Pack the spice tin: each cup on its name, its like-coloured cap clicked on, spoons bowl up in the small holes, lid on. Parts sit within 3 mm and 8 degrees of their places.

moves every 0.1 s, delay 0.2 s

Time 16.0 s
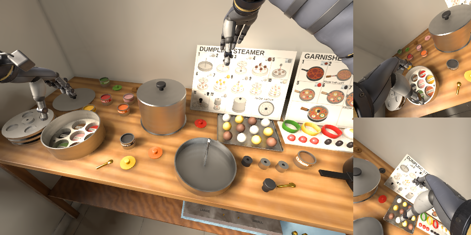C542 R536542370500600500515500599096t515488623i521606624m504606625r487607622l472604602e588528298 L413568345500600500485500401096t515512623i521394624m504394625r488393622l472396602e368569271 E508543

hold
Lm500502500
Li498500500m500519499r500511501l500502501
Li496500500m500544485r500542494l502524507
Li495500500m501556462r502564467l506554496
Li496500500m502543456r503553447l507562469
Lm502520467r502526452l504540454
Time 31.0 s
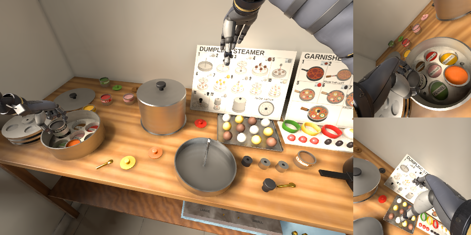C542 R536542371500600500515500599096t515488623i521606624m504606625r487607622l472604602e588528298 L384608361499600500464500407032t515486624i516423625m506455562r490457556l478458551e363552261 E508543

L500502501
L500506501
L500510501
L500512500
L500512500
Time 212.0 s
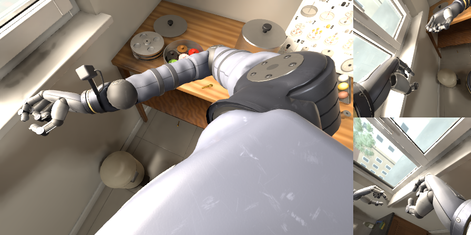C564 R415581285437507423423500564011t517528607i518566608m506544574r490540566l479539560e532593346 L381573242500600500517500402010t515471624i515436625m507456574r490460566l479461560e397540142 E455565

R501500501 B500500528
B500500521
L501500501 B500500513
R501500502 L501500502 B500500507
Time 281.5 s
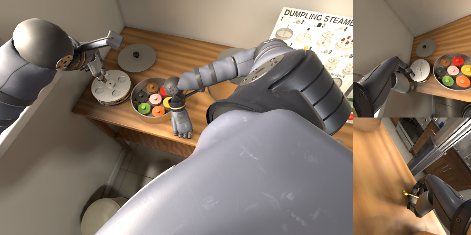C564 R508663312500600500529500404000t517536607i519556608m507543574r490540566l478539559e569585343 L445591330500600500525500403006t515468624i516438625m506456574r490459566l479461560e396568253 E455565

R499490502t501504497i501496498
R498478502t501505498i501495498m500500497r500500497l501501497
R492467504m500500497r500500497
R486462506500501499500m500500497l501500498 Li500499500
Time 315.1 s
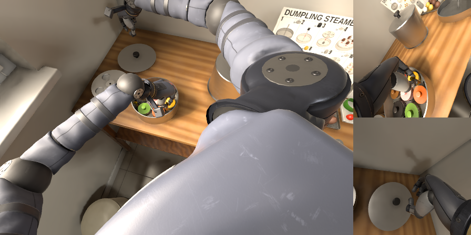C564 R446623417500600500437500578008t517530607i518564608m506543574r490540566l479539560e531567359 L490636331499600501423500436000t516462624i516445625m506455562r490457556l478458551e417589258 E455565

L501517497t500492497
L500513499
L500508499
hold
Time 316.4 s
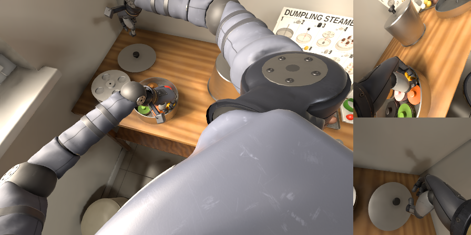C564 R446623417500600500437500578008t517530607i518564608m506543574r490540566l479539560e531567359 L490644330499600501423500436000t515463624i516445625m506455562r490457556l478458551e418592256 E455565

L500501499
L500502499
hold
Lt502491498
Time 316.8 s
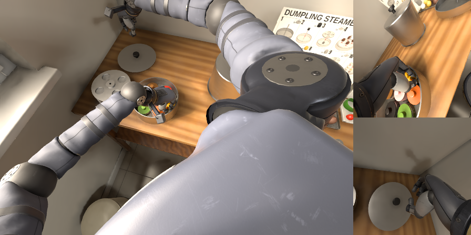C564 R446623417500600500437500578008t517530607i518564608m506543574r490540566l479539560e531567359 L490644330499600501423500436000t514462623i516445625m506455562r490457556l478458551e418592256 E455565

L500500500
hold
hold
hold
hold
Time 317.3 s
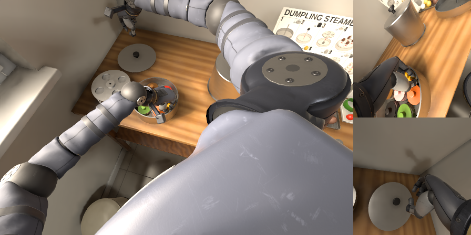C564 R446623417500600500437500578008t517530607i518564608m506543574r490540566l479539560e531567359 L490644330499600501423500436000t515462624i516445625m506455562r490457556l478458551e418592256 E455565

hold
L500492500
L499484500
L499478500
L500479500
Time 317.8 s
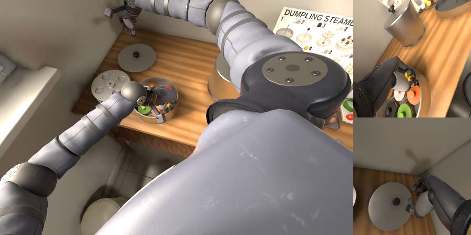C564 R446623417500600500437500578008t517530607i518564608m506543574r490540566l479539560e531567359 L490642330499600501423500436000t515462624i516445625m506455562r490457556l478458551e417591257 E455565

L501489500
L501501499
hold
L500502500
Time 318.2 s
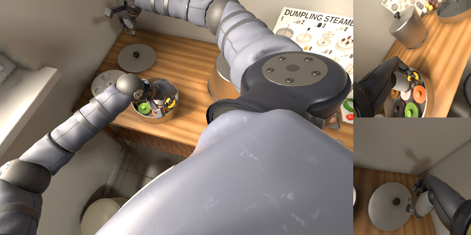C564 R446623418500600500437500578008t517530607i518564608m506543574r490540566l479539560e531567359 L490635330499600501423500436000t515462624i516445625m506455562r490457556l478458551e417589258 E455565

hold
hold
L501507501
L503515502
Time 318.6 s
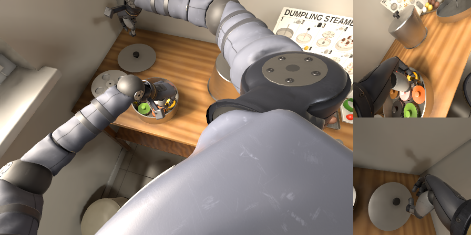C564 R446623417500600500437500578008t517530607i518564608m506543574r490540566l479539560e531566359 L490636330499600501423500436000t515462624i516445625m506455562r490457556l478458551e417590257 E455565

L503516502
L501512501
L500507500
Lt503491497
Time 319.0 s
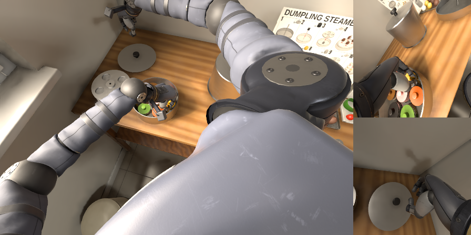C564 R446623417500600500437500578008t517530607i518564608m506543574r490540566l479539560e531566359 L491642331499600501423500436000t515462624i516445625m506455562r490457556l478458551e419592257 E455565

hold
hold
L500500500
L500501500
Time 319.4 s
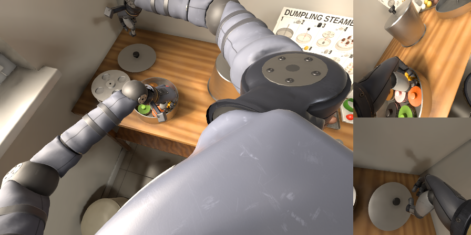C564 R446623418500600500437500578008t517530607i518564608m506543574r490540566l479539560e531567359 L491643331499600501423500436000t515462624i516445625m506455562r490457556l478458551e419592257 E455565

hold
L500501499
L500501499
L500502500
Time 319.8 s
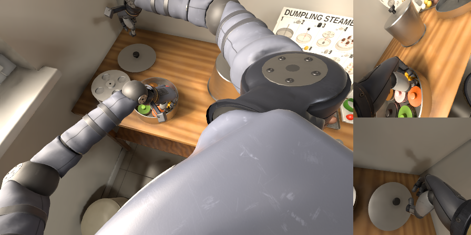C564 R446623417500600500437500578008t517530607i518564608m506543574r490540566l479539560e531567359 L491643331499600501423500436000t516462624i516445625m506455562r490457556l478458551e419592257 E455565

L500502500
hold
L500501500
hold
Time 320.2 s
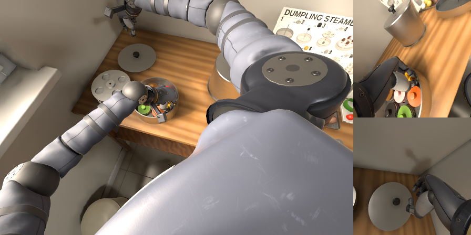C564 R446623417500600500437500578008t517530607i518564608m506543574r490540566l479539560e531567359 L491644331499600501423500436000t516462624i516445625m506455562r490457556l478458551e419593257 E455565

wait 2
L500500499
hold
L500501499
L500502499
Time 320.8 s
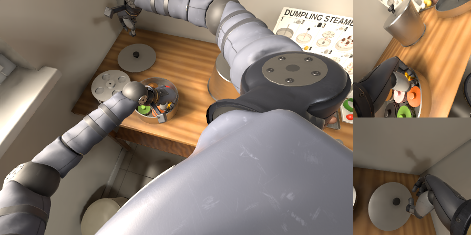C564 R446623417500600500437500578008t517530607i518564608m506543574r490540566l479539560e531567359 L491644331499600501423500436000t516462624i516445625m506455562r490457556l478458551e419593257 E455565

hold
hold
hold
L500502500
L500503500
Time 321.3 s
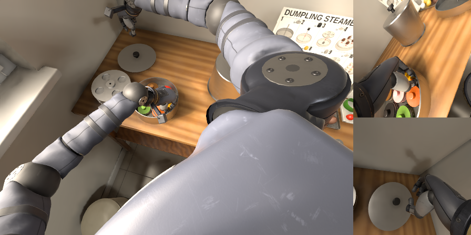C564 R446623417500600500437500578008t517530607i518564608m506543574r490540566l479539560e531567359 L491645330499600501423500436000t516462624i516445625m506455562r490457556l478458551e420593256 E455565

L500503500
L500503500
L500504500
L500503500
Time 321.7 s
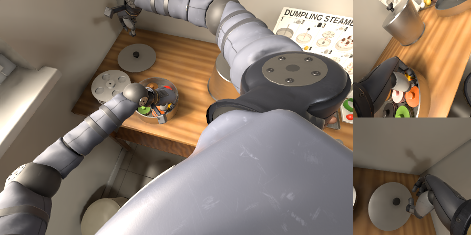C564 R446623417500600500437500578008t517530607i518564608m506543574r490540566l479539560e531567359 L491646330499600501423500436000t516462624i516445625m506455562r490457556l478458551e420594256 E455565

hold
hold
hold
Rt501497504i499504506m500500505
Rt501486514i499516515m499505523
